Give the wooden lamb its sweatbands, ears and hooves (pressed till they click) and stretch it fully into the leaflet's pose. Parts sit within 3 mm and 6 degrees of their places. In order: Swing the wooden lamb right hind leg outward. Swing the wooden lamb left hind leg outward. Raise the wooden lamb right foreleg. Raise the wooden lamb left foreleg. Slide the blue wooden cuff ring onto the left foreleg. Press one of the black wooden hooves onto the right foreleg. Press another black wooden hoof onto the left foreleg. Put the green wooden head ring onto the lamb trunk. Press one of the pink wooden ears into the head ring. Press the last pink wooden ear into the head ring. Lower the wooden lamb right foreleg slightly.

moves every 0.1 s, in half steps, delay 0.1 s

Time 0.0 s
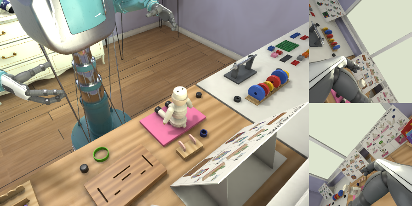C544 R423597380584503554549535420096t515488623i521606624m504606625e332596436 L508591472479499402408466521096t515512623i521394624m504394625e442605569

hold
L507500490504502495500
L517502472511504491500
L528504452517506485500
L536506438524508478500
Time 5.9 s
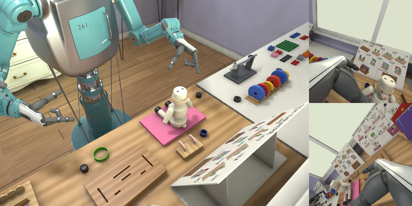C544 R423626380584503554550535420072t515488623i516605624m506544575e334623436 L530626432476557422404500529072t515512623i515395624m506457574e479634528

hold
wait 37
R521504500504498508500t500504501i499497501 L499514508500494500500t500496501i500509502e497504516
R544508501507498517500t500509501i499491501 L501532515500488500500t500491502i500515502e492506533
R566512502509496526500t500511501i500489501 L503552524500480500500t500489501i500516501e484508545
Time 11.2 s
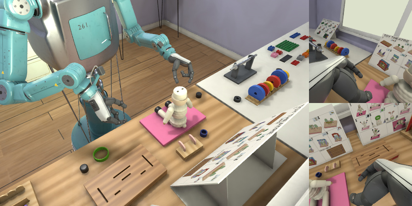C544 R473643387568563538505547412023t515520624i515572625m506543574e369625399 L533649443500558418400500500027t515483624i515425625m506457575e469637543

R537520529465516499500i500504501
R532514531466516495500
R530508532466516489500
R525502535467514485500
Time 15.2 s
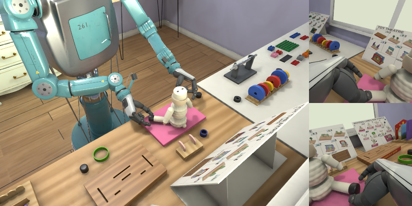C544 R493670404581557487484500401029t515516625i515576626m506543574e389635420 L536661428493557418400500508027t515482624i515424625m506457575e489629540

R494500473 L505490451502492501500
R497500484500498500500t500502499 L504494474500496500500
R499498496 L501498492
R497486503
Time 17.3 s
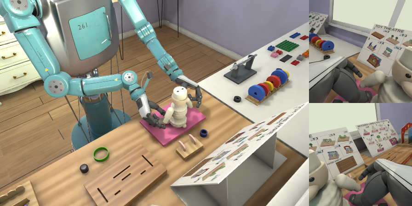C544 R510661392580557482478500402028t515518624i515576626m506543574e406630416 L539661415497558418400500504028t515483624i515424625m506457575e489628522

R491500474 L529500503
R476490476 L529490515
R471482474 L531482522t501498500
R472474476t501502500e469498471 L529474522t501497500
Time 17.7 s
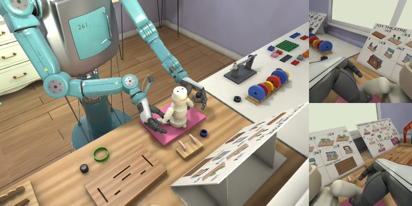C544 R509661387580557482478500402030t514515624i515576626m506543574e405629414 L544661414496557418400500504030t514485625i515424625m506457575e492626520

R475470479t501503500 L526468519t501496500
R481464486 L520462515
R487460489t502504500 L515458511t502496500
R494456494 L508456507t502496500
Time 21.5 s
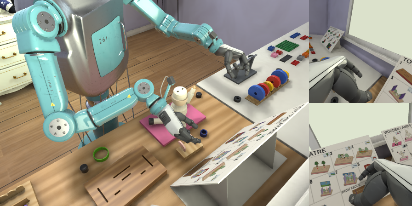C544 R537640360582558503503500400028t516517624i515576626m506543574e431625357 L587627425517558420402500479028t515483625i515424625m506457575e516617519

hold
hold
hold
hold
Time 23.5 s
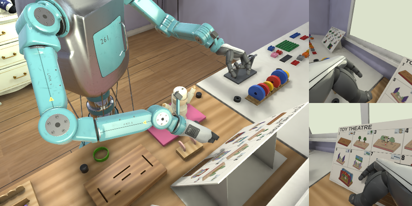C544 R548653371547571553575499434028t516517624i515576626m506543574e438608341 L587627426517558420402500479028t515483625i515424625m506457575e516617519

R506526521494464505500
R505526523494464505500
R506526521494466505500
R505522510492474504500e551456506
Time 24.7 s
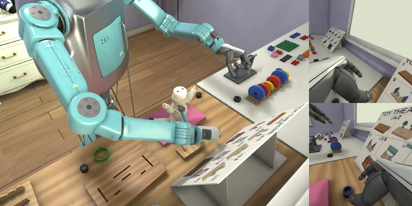C544 R549666381508579561599500487028t516517624i515576626m506543574e456601345 L587627426517558420402500479028t515483625i515424625m506457575e516617519

hold
hold
R501514511t500501500i500498500
R502528520t500505500i500494499m500500499
R504534527t500502500i500498500m500500499
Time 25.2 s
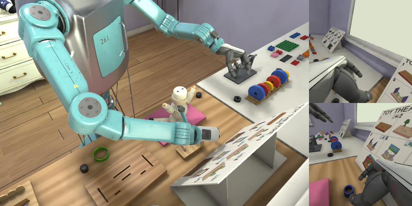C544 R549668383508579561599500487027t516518624i516575626m506543574e456601346 L587627426517558420402500479028t515483625i515424625m506457575e516617519

R505532525t500505499i500495499
R503530524t500499500i500502500m500500501
R502526520m500500501
R501516511
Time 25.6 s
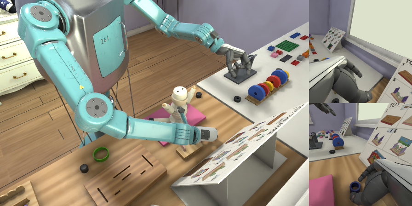C544 R550675388508579561599500487023t516520624i516573625m506543574e458607352 L587627426517558420402500479028t515483625i515424625m506457575e516617519

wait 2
Rt500502500i500498500
R500500500t500508500i500493500
Rt500501500i500497500
Rt500505499i500496499m500500499
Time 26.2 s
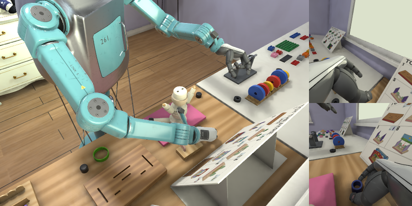C544 R550676389508579561599500487022t516522624i516572625m506543574e459607353 L587627426517558420402500479028t515483625i515424625m506457575e516617519

Rt499500500i499499500m500501500
Rt500503500i500497500m500501500
hold
Rt500503500i500496500
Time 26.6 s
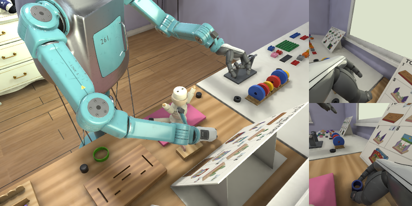C544 R550676389508579561599500487017t515525624i515569625m506544574e459607353 L587627426517558420402500479028t515483625i515424625m506457575e516617519

Rt500501500i500499500m500499500
Rt500507499i500494499m500499498
Rt501512497i502488497m500500497
Rt501514496i502486496m500500497
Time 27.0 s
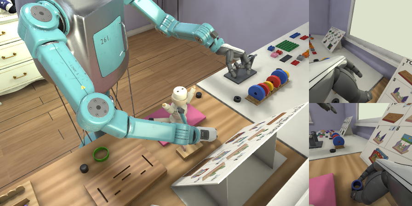C544 R550676389508579561599500487014t515527624i515567625m506544573e459607353 L587627426517558420402500479028t515483625i515424625m506457575e516617519

Rt501515496i502485496m500500497
Rm500500497
Rm500500497
Rm500500497
hold
R500496500m500500497
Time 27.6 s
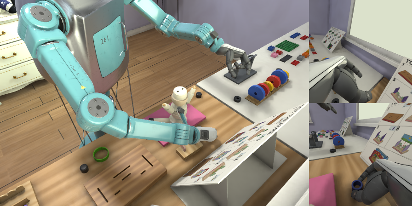C544 R550676389508579561599500487013t515527624i516567625m506544568e459607353 L587627426517558420402500479028t515483625i515424625m506457575e516617519

R500480500
R497460497t502515496m500500497
R483446495506502495500
R464436489509506490500e456460440
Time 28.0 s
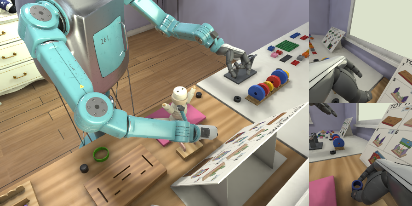C544 R550671388508579561599500487013t515527624i516566625m506544565e458604350 L587627426517558420402500479028t515483625i515424625m506457575e516617519

R443430482515508486500m500501499e434456431
R431424478518510483500e416462435
R425424478520510483500
R424422480520510483500
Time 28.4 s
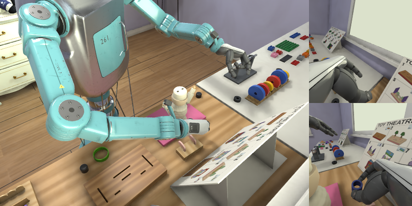C544 R538654384521570568597490479014t515527624i516566625m506545563e439594333 L587627426517558420402500479028t515483625i515424625m506457575e516617519

R426422481519510481500
R428424481519510481500
R432430483518508483500
R438436483517508485500
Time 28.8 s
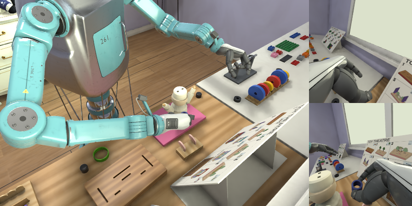C544 R523638380535557574593481470014t515527624i516566625m506545563e415595330 L587627426517558420402500479028t515483625i515424625m506457575e516617519

R441448494516508484500
R440462510516508484500
R438474522516508484500
R444488532515508486500
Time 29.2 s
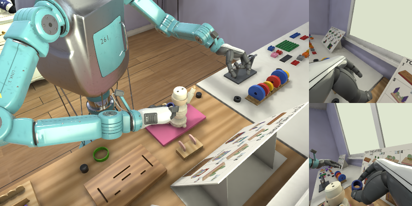C544 R510627380545544578589475462014t515527624i516566625m506545563e396601337 L587627426517558420402500479028t515483625i515424625m506457575e516617519

R455504536512508489500
R480518529509504492500
R500522519
R506516508e506512506
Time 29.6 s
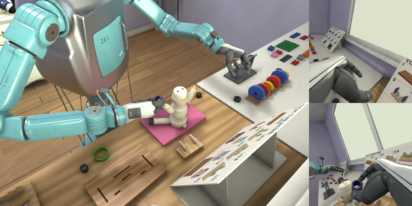C544 R503628387552534579585471456014t515527624i516566625m506545563e388611348 L587627426517558420402500479028t515483625i515424625m506457575e516617519

Re504498495
hold
hold
R506510502
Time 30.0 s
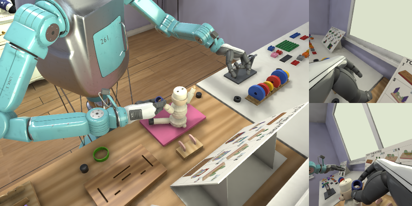C544 R504629388551534579585471457014t515527624i516566625m506545563e389611348 L587627426517558420402500479028t515483625i515424625m506457575e516617519

R511518506
R512522508498502499500
R510522507
R508520507
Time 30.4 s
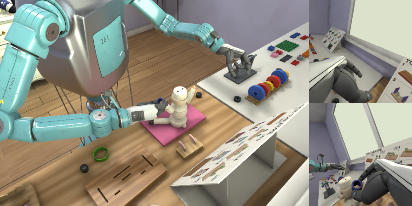C544 R506633389552534578585471456014t515527624i516566625m506545563e391615350 L587627426517558420402500479028t515483625i515424625m506457575e516617519

R508518507
R508516507
R509514505
R509516505
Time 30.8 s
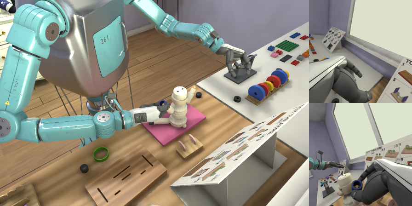C544 R507637390552534578585471456014t515527624i516566625m506545563e392618353 L587627426517558420402500479028t515483625i515424625m506457575e516617519

R510518507
R508516507
R505510504
hold
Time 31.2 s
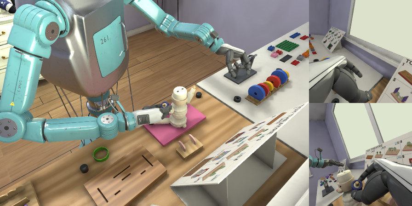C544 R509640392552534578585471456014t515527624i516566625m506545563e394621356 L587627426517558420402500479028t515483625i515424625m506457575e516617519

hold
hold
Rt501507498i501493498
Rt499500500i500499500
Rt500499500i500501500
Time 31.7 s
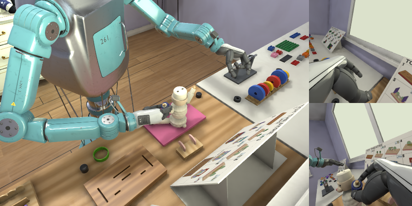C544 R509640392552535578585471456014t515527624i516567625m506545563e394621355 L587627426517558420402500479028t515483625i515424625m506457575e516617519

Rt500499500i500502500
Rt500498500i500502500
Rt500498500i500503500
Rt500497500i500503500
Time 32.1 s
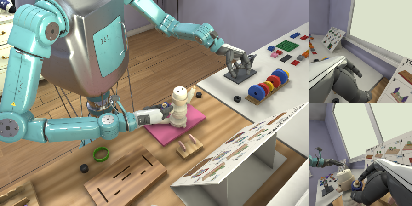C544 R509640392552535578585471456018t515524624i515570625m506545563e394621355 L587627426517558420402500479028t515483625i515424625m506457575e516617519

Rt500497500i500503500m500499504
Rt500497500m500500506
Rm500500506
Ri500501500m500500506
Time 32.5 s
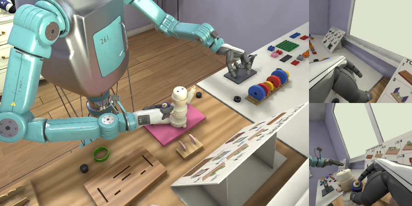C544 R509640392552535578585471456022t515521624i515572625m506544568e394621355 L587627426517558420402500479028t515483625i515424625m506457575e516617519

Rm500499505
Rm500499504
hold
hold
R490494484t500496500i500503500 L491512510502502501500
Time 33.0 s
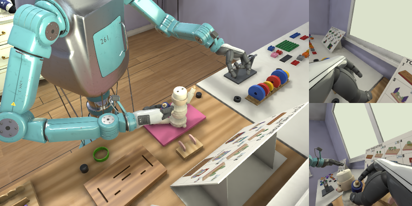C544 R509640392552535578585471456023t515521624i515573625m506543574e394621355 L587627426517558420402500479028t515483625i515424625m506457575e516617519

R479486468 L480526523502506501500
R472482464 L470542537504510499500
R477484467 L462554547504514499500
R488492479 L456562553506516500500
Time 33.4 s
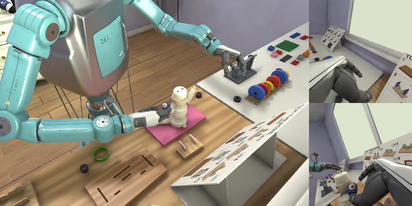C544 R505637385552535578585471456028t515517624i515576625m506543574e389618354 L582634431513560421401501484028t515483625i515424625m506457575e511619528

R496498492 L453566556506516500500
L451566556506518502500
L451566556506518502500e476482568
L453566556506516500500e478480562
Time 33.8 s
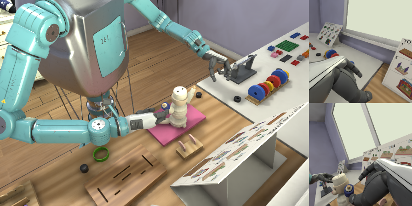C544 R504637384552535578585471456028t515517624i515576625m506543574e388617355 L571648443503563422400501496028t515483625i515424625m506457575e505617543

L453566556506516500500
L454562553506516500500
L457558549506516502500
L467546538506512502500
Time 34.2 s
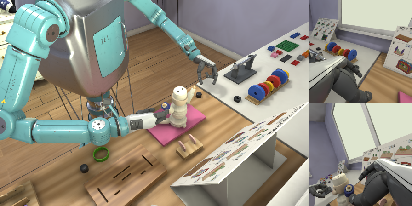C544 R504637384552535578585471456028t515517624i515576625m506543574e388618355 L561662455495566426400501508028t515483625i515424625m506457575e500613553

R500500500 L477532526504508501500
L488514513
hold
L500500500
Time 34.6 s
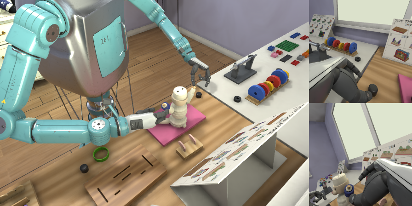C544 R504637384552535578585471456028t515517624i515576625m506543574e388618355 L556667460491568427401500513028t515483625i515424625m506457575e499612556

hold
L501502498t500497500i500503500
L497512489t500495499i500504499m500500499
L495522477t500497500i500502500
L494528473t500495499i500504500
